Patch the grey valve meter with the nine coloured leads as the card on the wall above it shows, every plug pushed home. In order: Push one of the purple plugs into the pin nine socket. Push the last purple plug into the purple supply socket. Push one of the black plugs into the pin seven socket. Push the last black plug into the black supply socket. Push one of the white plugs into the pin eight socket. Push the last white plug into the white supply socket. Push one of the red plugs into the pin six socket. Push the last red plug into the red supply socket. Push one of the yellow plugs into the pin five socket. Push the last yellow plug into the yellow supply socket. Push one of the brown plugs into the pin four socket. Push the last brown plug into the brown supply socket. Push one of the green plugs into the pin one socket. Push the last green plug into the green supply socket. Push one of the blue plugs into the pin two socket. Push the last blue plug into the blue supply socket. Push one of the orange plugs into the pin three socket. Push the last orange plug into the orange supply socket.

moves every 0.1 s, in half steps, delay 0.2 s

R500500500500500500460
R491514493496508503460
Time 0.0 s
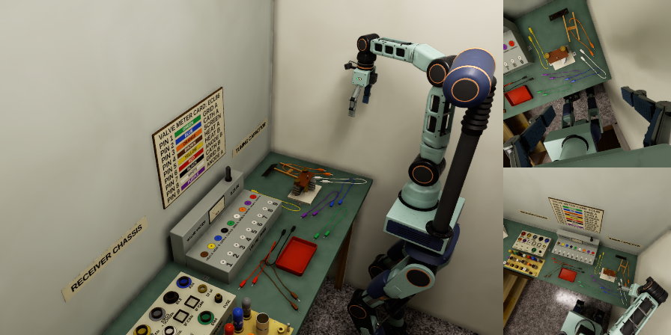C535 R612698651500600500556500583138e657627575

R478534481489520508460
R469548475486528513460
R467552471484532513460
R469550471481532509460
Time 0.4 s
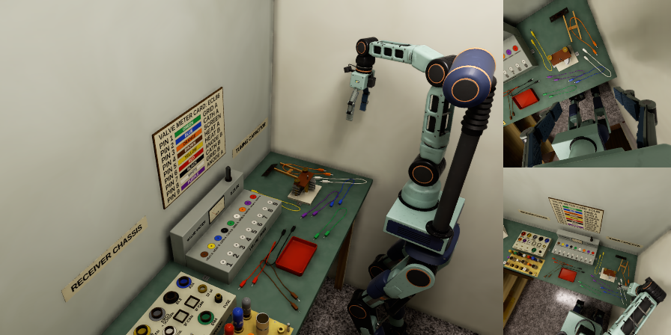C535 R608705648494600494566508575101e656627576

R467550473479532508460
R467548475479532506460
R469546475479534506466
R471544475478532504500
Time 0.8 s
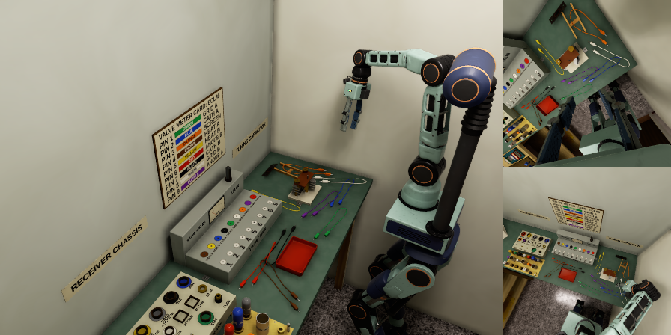C535 R602714642487598484579520558050e654628578

R471546475478532502500
R470546477480532500500
R471546475479532498500
R469548473479534496500
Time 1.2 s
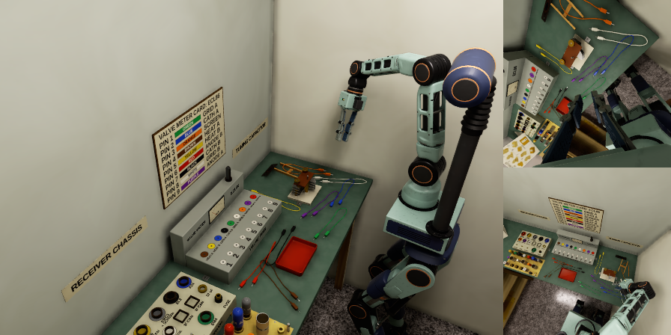C535 R595724637479594472590529533023e648629582

R469548473479534496500
R467552471481532495500
R464558468481534495500
R462562466483534493500
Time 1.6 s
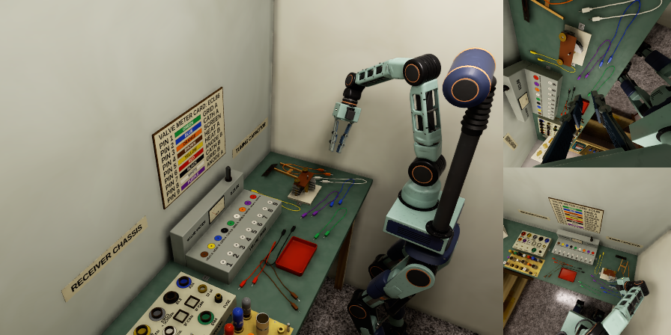C535 R587736631474589463596529501023e640631588

R462566466484534493500
R462572466483536495500
R464574468483536497500
R467574473485534497500
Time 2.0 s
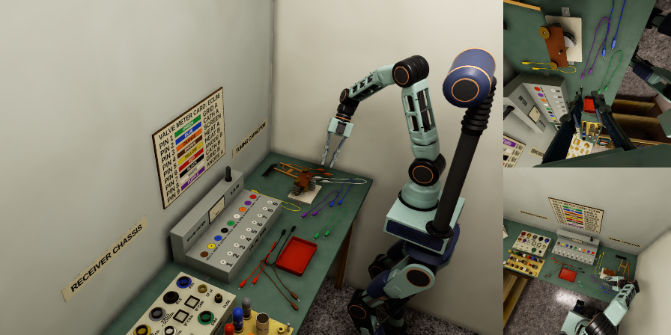C535 R580749624468586459594523476023e635634591

R471572475483534497500
R475570476481534497500
R480566481480534500500
R483562487480534500500
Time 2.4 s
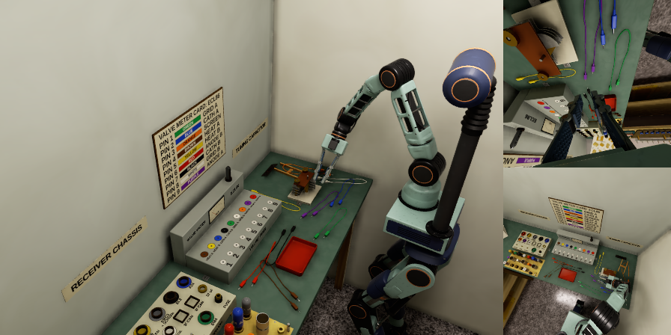C535 R572767618459580457584514447023e623641600

R488562488478534500500
R490560490480528500500e464548547
R490562492482524501500e463552545
R493558493488516500500
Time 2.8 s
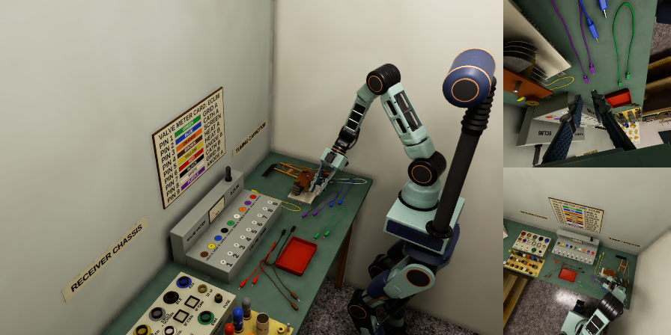C535 R569780615449573455569504427023e616650610

R495548495
R497532496
R498514498
hold
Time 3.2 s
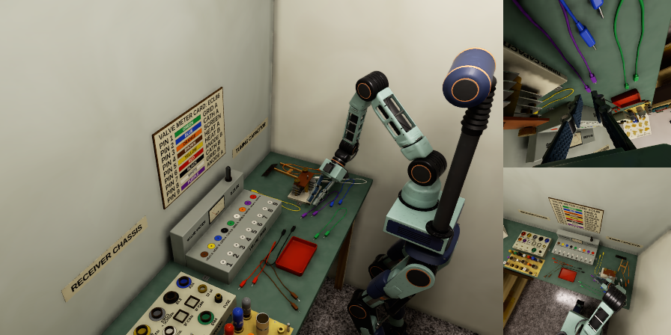C535 R568790614446571455563499423023e611657616

hold
hold
R498500498
R483508485
R469516471
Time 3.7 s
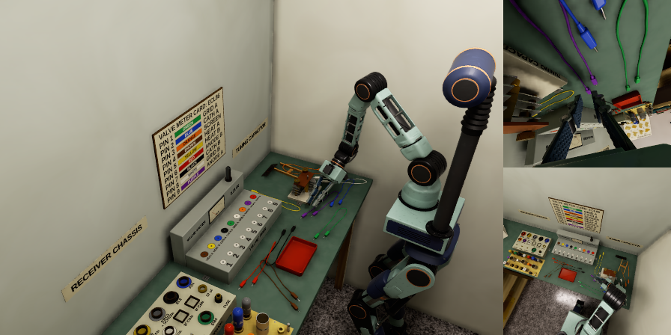C535 R568791613446571455564500423023e611659616

R464528466
R468534469
R483532483
R493524493
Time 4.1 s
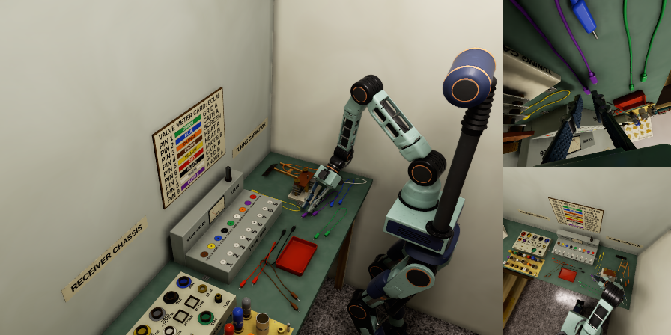C535 R561797607446571455564500423023e606663616

R498514498
hold
hold
R500502500500500500477
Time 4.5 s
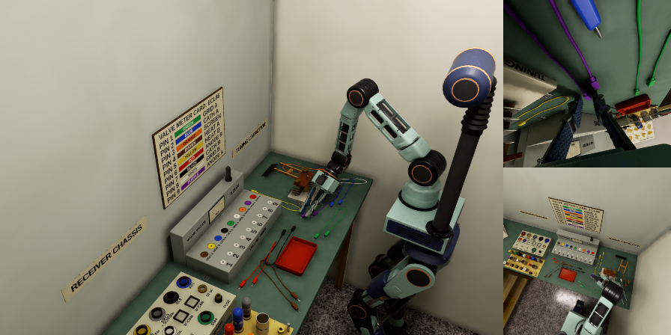C535 R560800606445571455564500423023e604665617

hold
hold
hold
hold
hold
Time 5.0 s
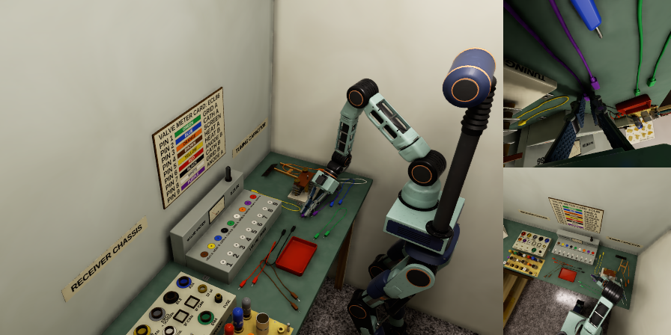C535 R560800606445571455563500423011e604665617

hold
hold
R502478500503498504500
R502454500508494509500
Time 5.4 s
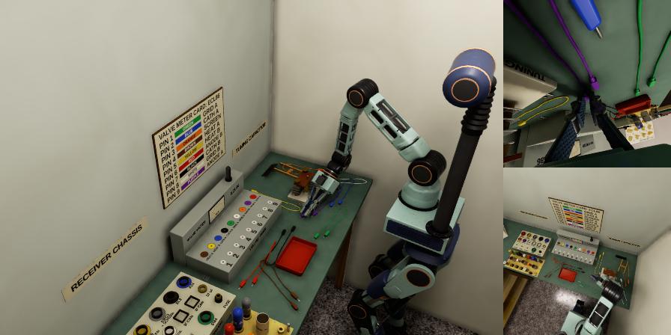C535 R560800606445571455564500423010e604665617

R502440500517490515500
R500440498522484521500
R498440498526482522500
R496440499528482520500
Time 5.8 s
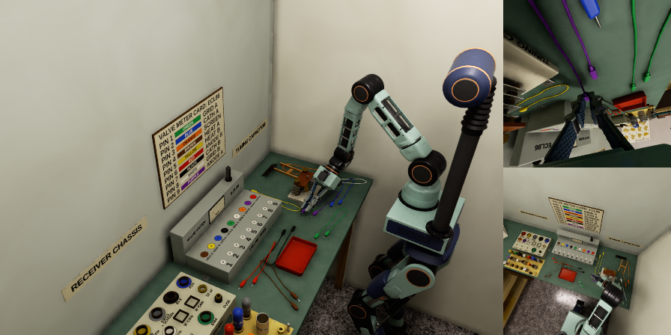C535 R560792606443570458566510426010e608658613

R494440499529484517500
R492444499531484515500
R487446498533484513500
R484448499534484510500
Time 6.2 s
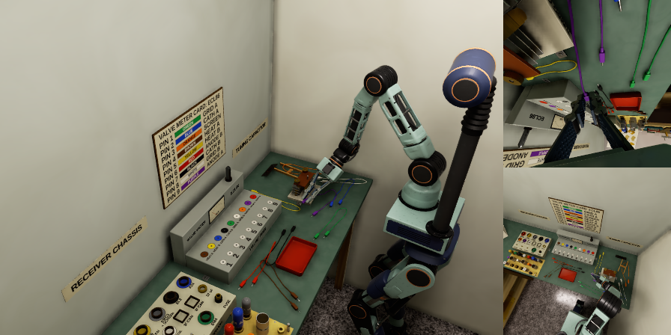C535 R559777606437570466572537441010e619644603

R480452500536484508500
R475458498536484506500
R469462497535484504500
R465468498537486502500
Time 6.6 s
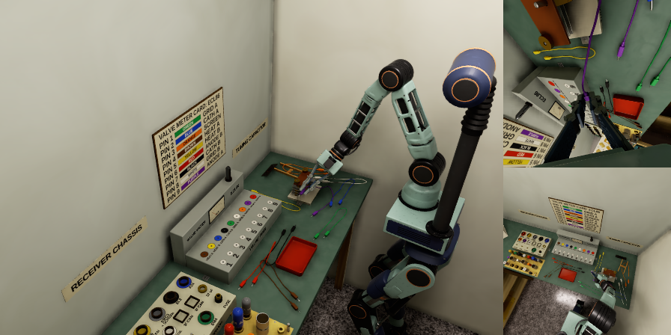C535 R556768606436573476575553460010e626638594

R465476500536486500500
R464482500536486500500
R462488501536486498500
R461492499538488495500
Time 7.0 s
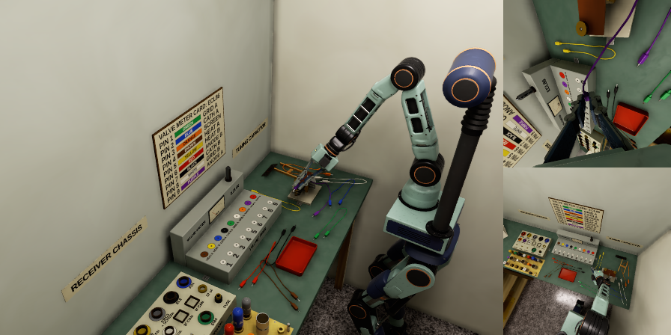C535 R548760606437577490578561487010e631633583

R461496499537488493500
R461498499537486493500
R464502500535486492500
R465502500535488492500
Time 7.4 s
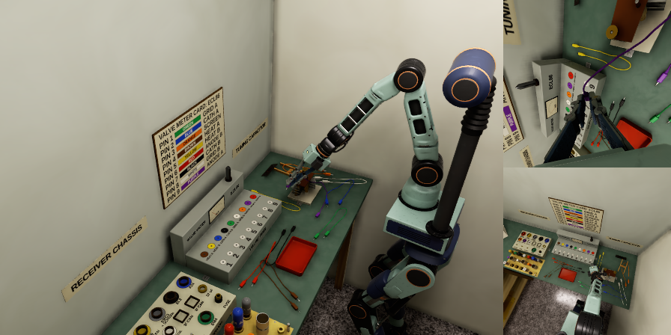C535 R540759605440580504580559509010e630633580

R465506500537488490500
R467506498537488490500
R467508500536488488500
R467508500536490488500
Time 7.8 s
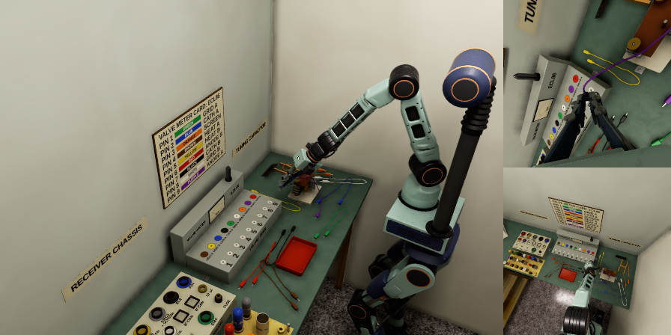C535 R532760605446581522582546534010e620637563

R469516499536490488500
R471520499536488488500
R477524498536488486500
R484526499534490484500
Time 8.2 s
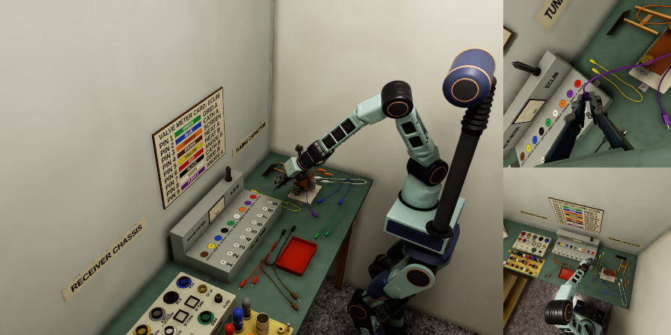C535 R525763605452578539582526550010e610646545

R487530498532490484500
R491536497528492485500e472564434
R496536499517496491500e476556445
R500532500e484538468
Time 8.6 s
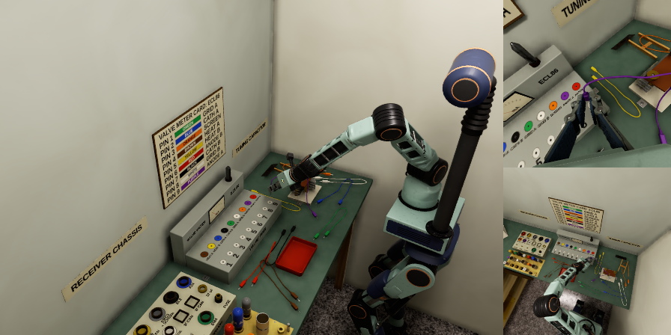C535 R522768605456573552580505560010e605654535

R502522502500498500500e491520485
Re497510494
R500504498500500500500
R500502500
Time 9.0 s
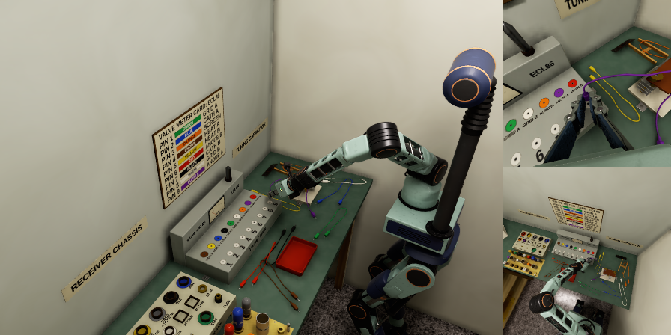C535 R522775605458571557579497562010e601664526

hold
hold
hold
R499504496
R501508492498500502500
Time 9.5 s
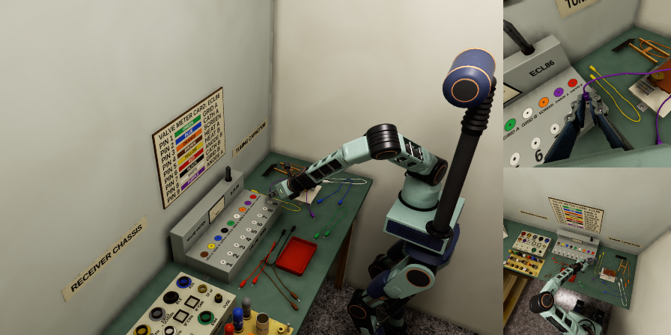C535 R522775604458571557579497561010e601664526

R499510494
R500512498
R500514500
R500512500
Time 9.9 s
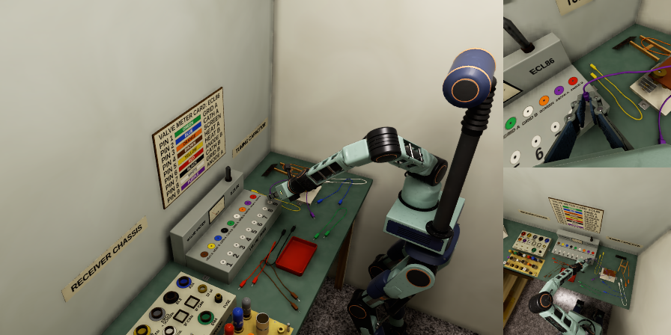C535 R521777603457571556579499561010e601666524

R500510500
R500510500
hold
hold
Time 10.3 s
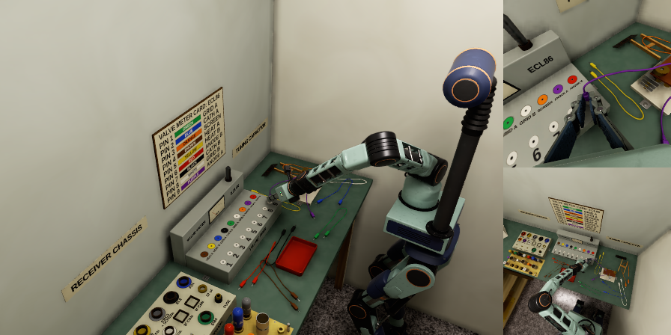C535 R521779603457570557579499561010e600669523

hold
R500510500
R500520502
R500528502
R500532502
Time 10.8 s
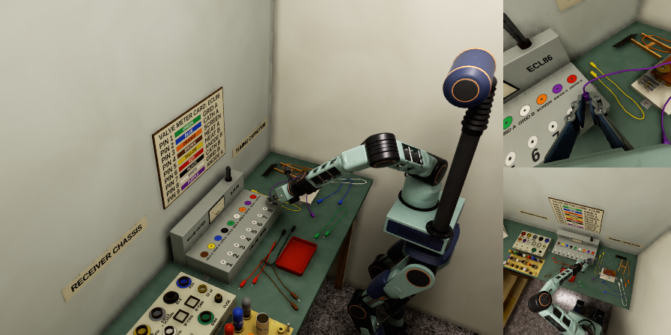C535 R521780603457570557579499562010e599671521

R500528500
hold
R500528502495500495500
R500528502493500493500
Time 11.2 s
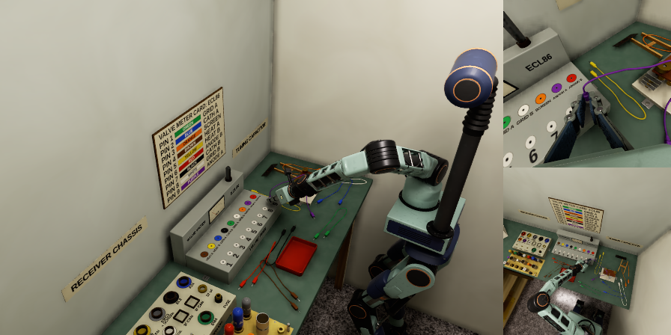C535 R521781603456569557579499561010e599673519

R498528502492500491500
R498526502492500491500
R500518502495498495500
R500508502498498498500
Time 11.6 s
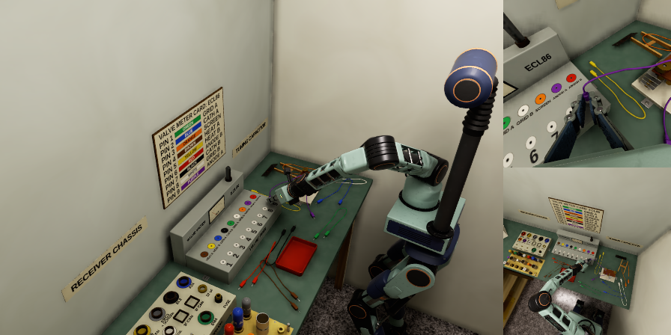C535 R521781603457570557579499561010e598671522

R502502500500500498500
R502498500500500500500
R502496500500500500500
hold
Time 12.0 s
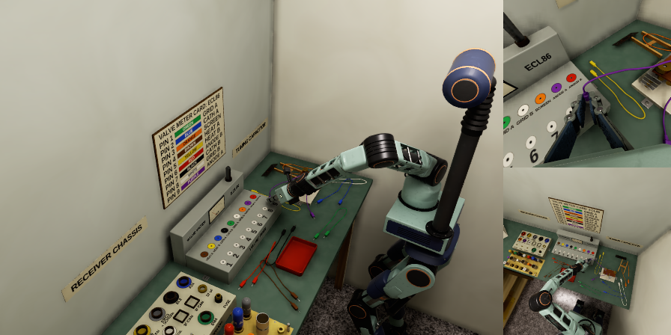C535 R521781603457571556579499562010e599670522

hold
R502496500500500500512
hold
hold
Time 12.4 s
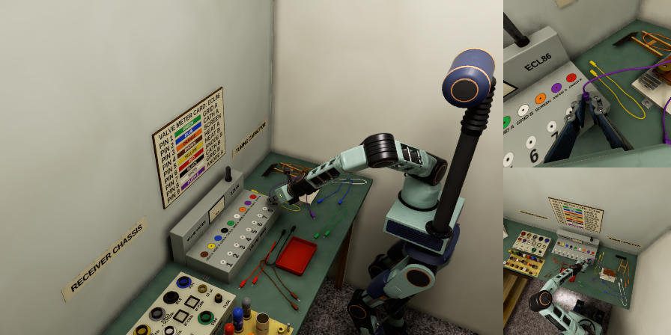C535 R521781603457571556579499561011e599670522

R500502500
R502498498
R512480486
R523462472498500500500
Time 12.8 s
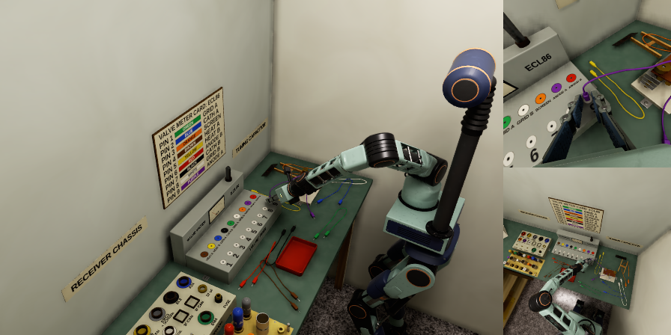C535 R522780603457571556579499561023e599670522

R529456470486502500500
R530460476471504499500
R530464487463504498500
R531468491463504498500
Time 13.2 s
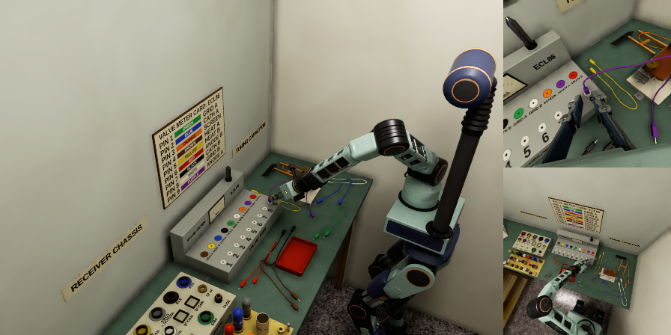C535 R526773598458574552579503561023e606660526

R530472495465504498500
R526476499469504497500
R527480503471502497500
R530482507473502497500
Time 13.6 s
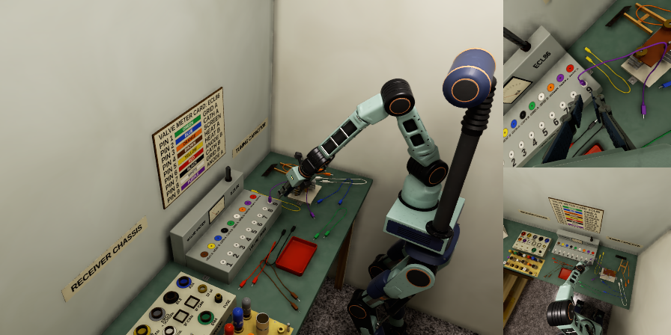C535 R534766596460586530582519555023e617639560

R530486509473502497500
R530488509475502496500
R526492512477502496500
R524494510479502496500
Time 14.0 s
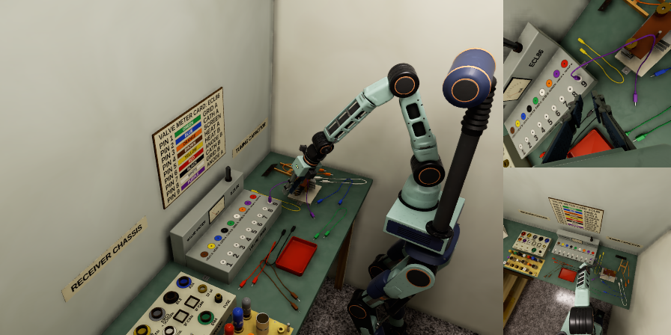C535 R540763598462591514583527549023e626634579

R522496512481502495500
R523494514483502495500
R527496516481502495500
R536502520478502492500
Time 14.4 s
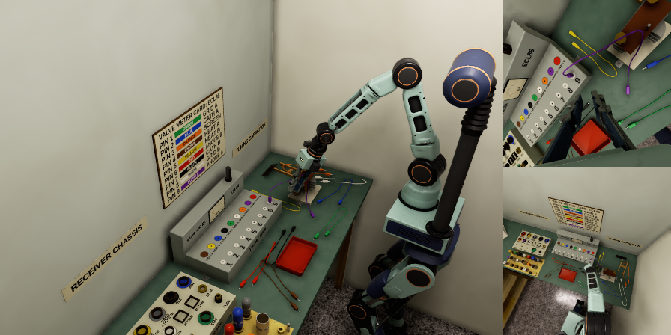C535 R545761600465593504584530545023e631634589

R541504527476504490500
R546518531473504484500e537542609
R555538535472504479500e530564623
R551564534477508472500e504578617
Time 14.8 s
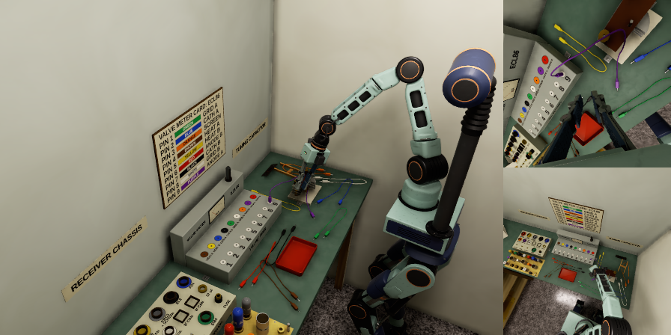C535 R554763605472595487588531537023e641640611

R539580526484510466500e475588600
R523586514492510465500e448586572
R514588510498510464500e434584552
R509572507501508473500e442564530
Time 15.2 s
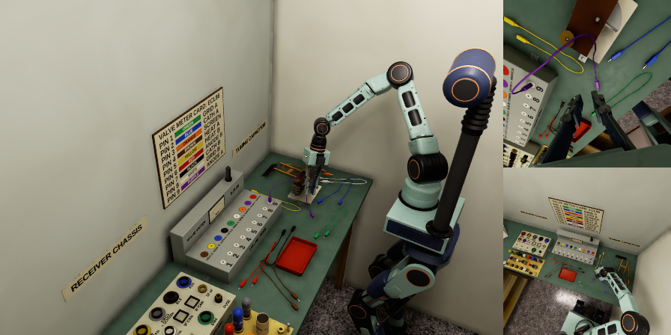C535 R563776610490596475594517528023e641653629

R507556505503506483500e460542515
R504528501e480518503
R500510500e492504499
Re497498496
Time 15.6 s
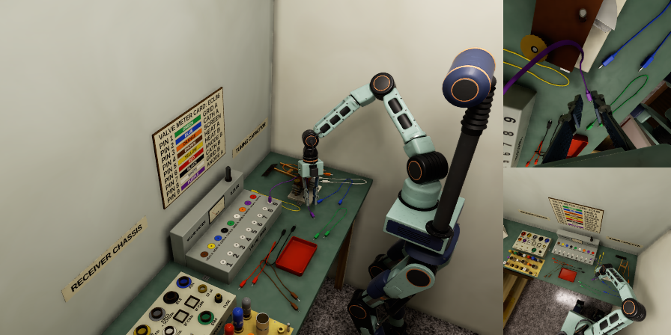C535 R565790612506597475597500523023e629668638

R500500500500500500500
hold
hold
R503510485500498500500
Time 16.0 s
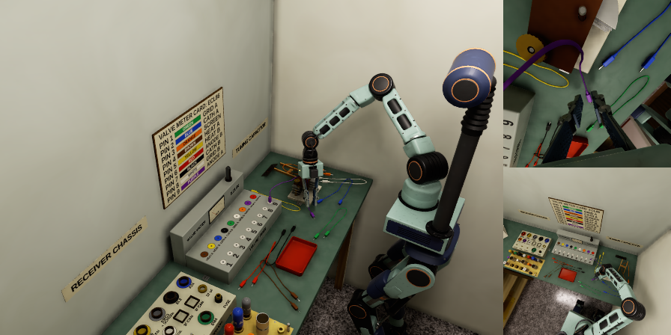C535 R565791612506597475597500523023e628668638

R509520472500496500500
R509530470500496500500
R506534479
R502532489
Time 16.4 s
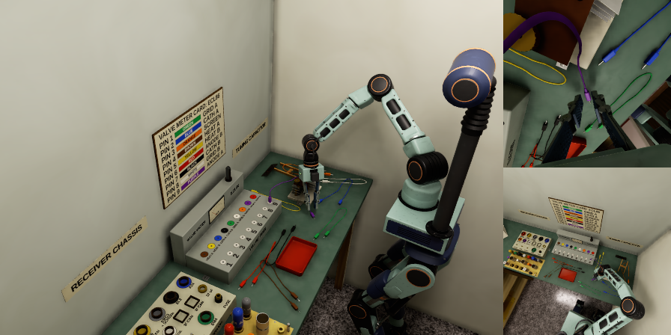C535 R566795607507597475597500525023e626669637

R501522496
R500510500
hold
hold
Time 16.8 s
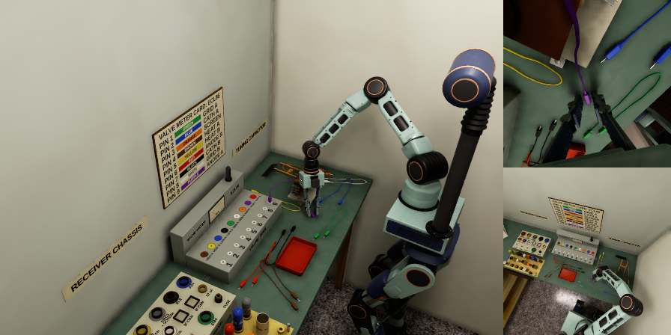C535 R566800606507597475597500525023e624672638

R500500500500498500477
hold
R500500500500500500500
hold
hold
